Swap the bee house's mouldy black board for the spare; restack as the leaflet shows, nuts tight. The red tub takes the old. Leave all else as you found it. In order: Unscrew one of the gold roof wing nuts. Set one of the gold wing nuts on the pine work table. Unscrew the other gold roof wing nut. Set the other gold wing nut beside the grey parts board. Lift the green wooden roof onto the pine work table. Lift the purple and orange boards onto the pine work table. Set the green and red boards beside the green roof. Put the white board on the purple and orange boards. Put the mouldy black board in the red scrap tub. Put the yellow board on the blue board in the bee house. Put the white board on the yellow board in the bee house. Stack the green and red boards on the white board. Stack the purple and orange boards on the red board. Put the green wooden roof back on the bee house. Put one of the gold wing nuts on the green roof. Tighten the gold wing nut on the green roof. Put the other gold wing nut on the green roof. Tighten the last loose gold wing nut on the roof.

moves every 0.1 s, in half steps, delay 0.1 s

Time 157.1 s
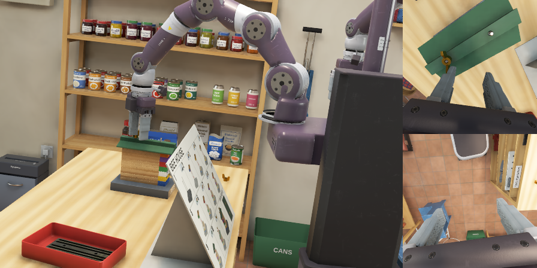C514 R627565687500600500400500501094e651471634 L460608661501600501562500421050e507502641

L496498549
L524498551
L544498543
L554498524
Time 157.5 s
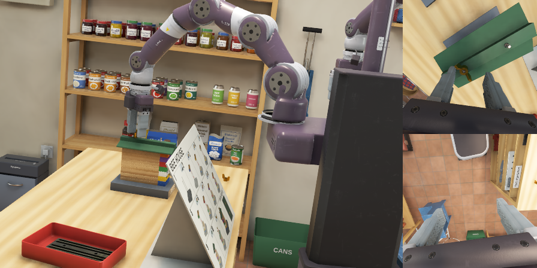C514 R627565687501600500400501501094e651471634 L463608671500600500562500422051e509502646

L554498494
L540498467
L511498450
L483498445
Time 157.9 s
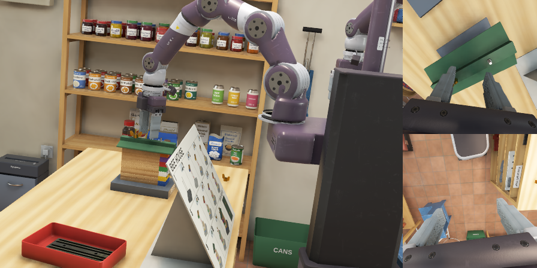C514 R627565687501600500400501501094e651471634 L470608667499600500562501421051e512498644

L461498451
L452498471
L449498500
L463498528
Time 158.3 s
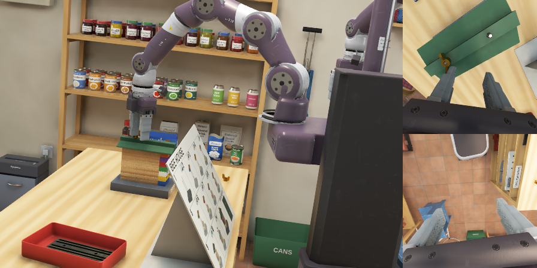C514 R627565687500600500400500501094e651471634 L461608661501600501562500421050e507502641

L489498545
L516498550
L540498547
L552498531
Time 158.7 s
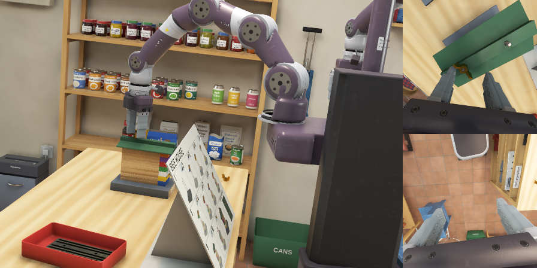C514 R627565687501600500400501500094e651471634 L462608670500600500562500422051e508503646

L557498500
L544498471
L518498451
L491498446
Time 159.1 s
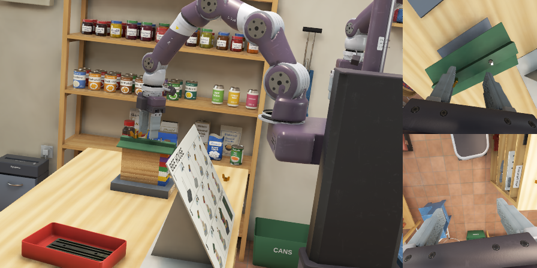C514 R627565687501600500400501501094e651471634 L470608667499600500562501422051e512499644

L466498450
L454498466
L446498494
L461498522499500501500
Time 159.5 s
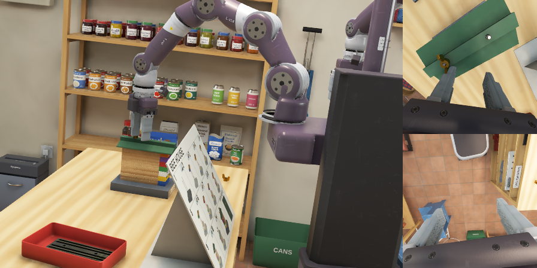C514 R627565687500600500400500501094e651471634 L461608661501600501562500421050e507502641

L482498543
L495496548
L494496541
L496502531
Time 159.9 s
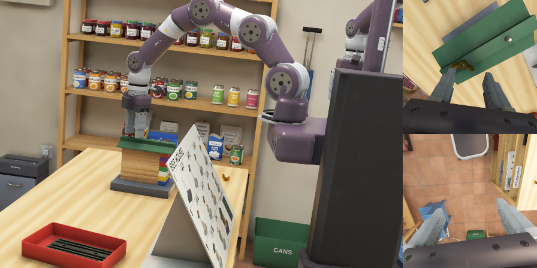C514 R627565686500600500400500500094e651471634 L458608668500600499562499422050e506505645

L507510526
L516512518501480501500
L512506508501436501500
L506500500501400501500
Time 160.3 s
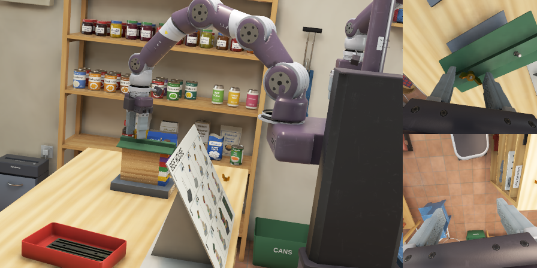C514 R627565687500600500400500501094e651471634 L460610672500600499576500435051e506506648

L502498496503386500500
L502498496503384500500
L501498499501384501500
L503498500500406500500
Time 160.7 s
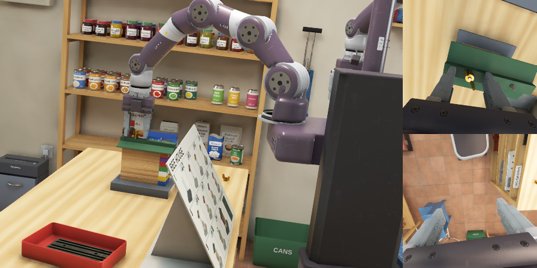C514 R627565687501600500400501501094e651471634 L460610672500600500599500513051e506506647

L503496500500450500500
hold
hold
L502498496
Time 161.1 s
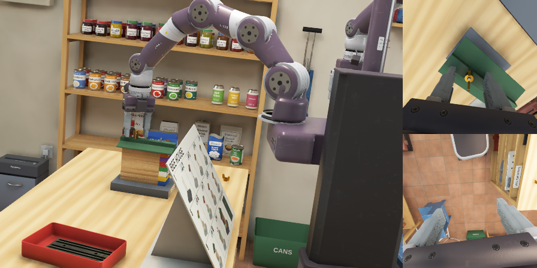C514 R627565687500600500400500501094e651471634 L460610672500600500594500534051e506506648

hold
L503498497500500500460
hold
L502498496
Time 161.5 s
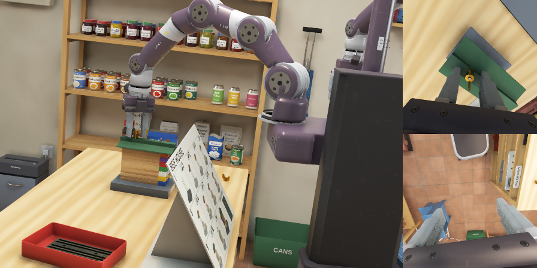C514 R627565687501600500400501501094e651471634 L460610672500600500594500534014e506506647

hold
L503498497500504500500
L503498497500540500496
L503498497500580500505
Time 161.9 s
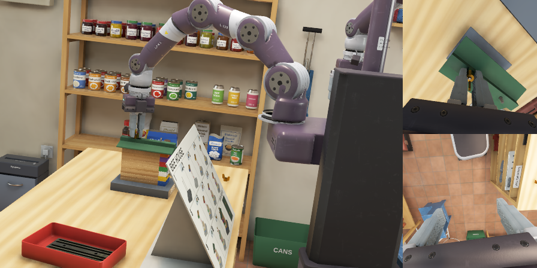C514 R627565687501600500400501501094e651471634 L460610672500600500597500524014e506506647

L501498499500604500500
L501498499500608500500
L501498499500608500500
L501498499499610501500
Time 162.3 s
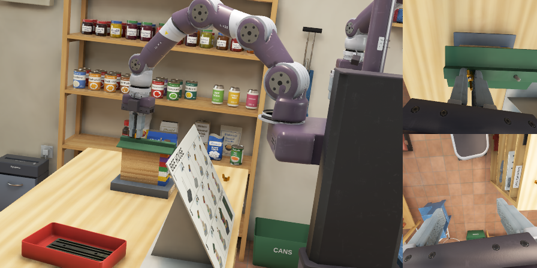C514 R627565687500600500400500501094e651471634 L460610672500600500587500451014e506506647

L501498499499610501500
L501498499499610501500
L501498499497610500500
L501498499497610500500
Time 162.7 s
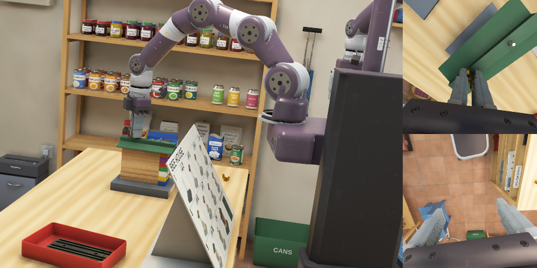C514 R627565687501600500400501501094e651471634 L460610672500600500527500404014e506506647

L501498499499610501500
L501498499499608501500
L501498499499584501500
L501498499499558501500
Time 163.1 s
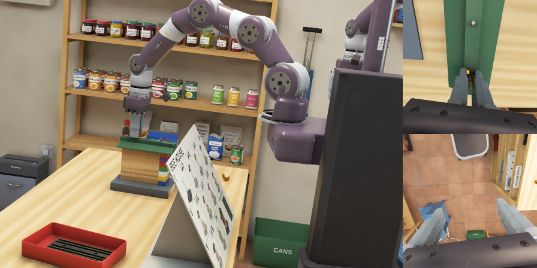C514 R627565687501600500400501501094e651471634 L460610672500600500458500409014e506506647

L501498499500542500500
L501498499500538500500
L501498499499538501500
L501498499499538501500
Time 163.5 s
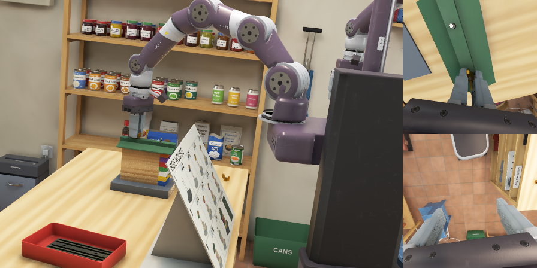C514 R627565687500600500400500501094e651471634 L460610672500600500435500424014e506506647

L501498499500540500500
L501498499500540500500
L501498499499538501500
L501498499499538501500
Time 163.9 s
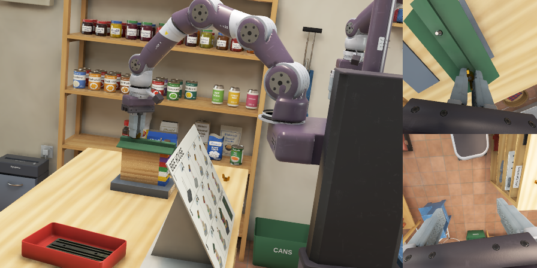C514 R627565687500600500400500501094e651471634 L460610672500600500417500444014e506506647

L503498497500540500500
L501498499500494500500
L503498497499482501490
L501498499500494500494
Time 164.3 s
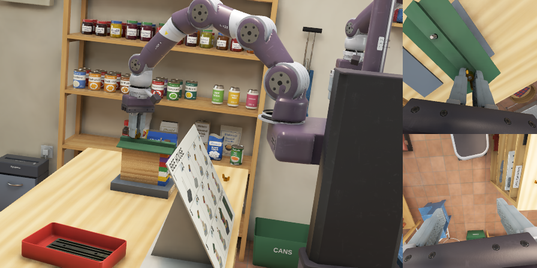C514 R627565687501600500400501501094e651471634 L459610672500600500417500444014e506506647

L501498499500506500500
hold
L501498499499506501536
hold
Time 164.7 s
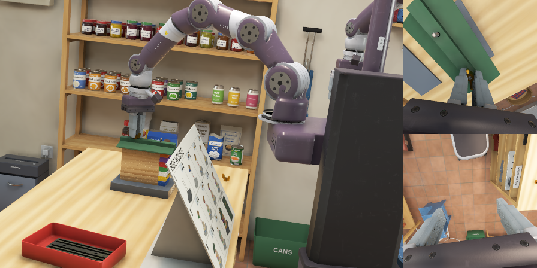C514 R627565687500600500400501501094e651471634 L459610672500600500417500445044e506506647

hold
hold
hold
hold
L503492497
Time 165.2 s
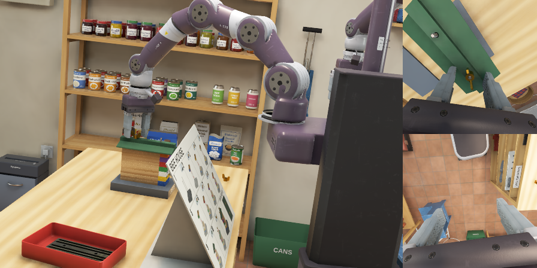C514 R627565687501600500400501501094e651471634 L459610672500600500416500446050e506506647

L503476497
L504456499
L513444502
L526444508
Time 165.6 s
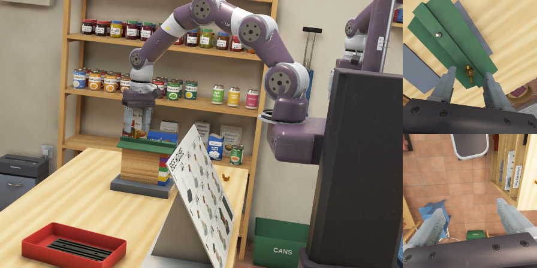C514 R627565687501600500400501501094e651471634 L460603672499600500416499446050e509502646

L546462518
L564482526
L584494537
L600500545
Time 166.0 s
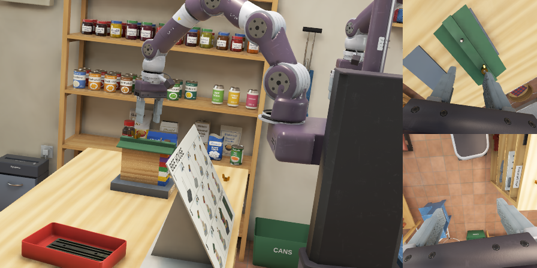C514 R627565687501600500400501501094e651471634 L472598678499600500416499446050e517495648

L612504550501498499500
L616508551501490499500
L612524547501472499500
L604542544501454499500
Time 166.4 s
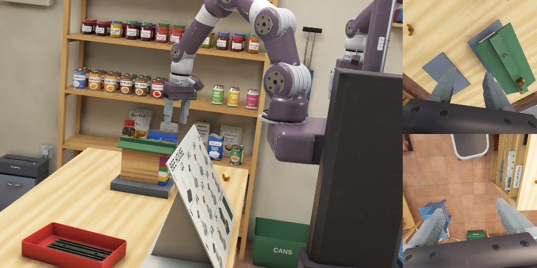C514 R627565687501600500400501501094e651471634 L495601688498600500421499439050e529491654

L589556539503440497500
L576562534503430497500
L571564531503426497500
L571564531501424499500
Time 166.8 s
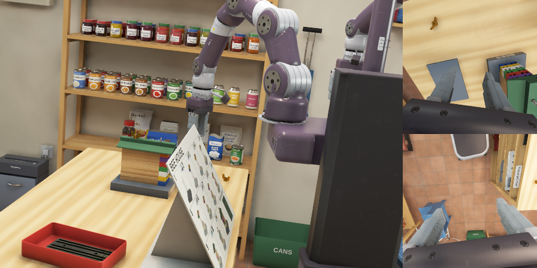C514 R627565687501600500400501501094e651471634 L512613695499600499458499409050e534497663

L571566531503424500500
L571566531503426500500
L569564529504426499500
L569564529504426499500
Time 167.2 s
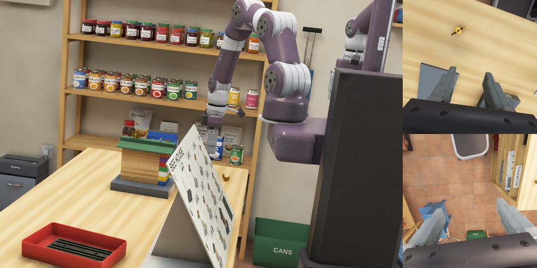C514 R627565687501600500400501501094e651471634 L526627702499600499510499401050e539507673

L565562527503428500500
L559556527501434499500
L547542519501450499500
L532528512503468500500
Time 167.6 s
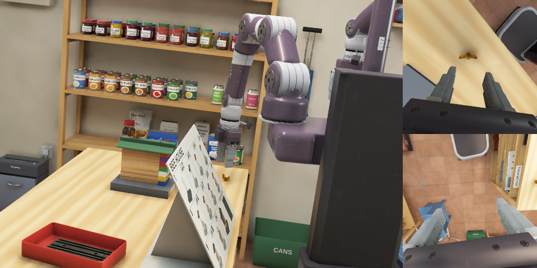C514 R627565687501600500400501501094e651471634 L538639707499600499553499415050e546517681

L515512505503484500500
L506502500
hold
hold
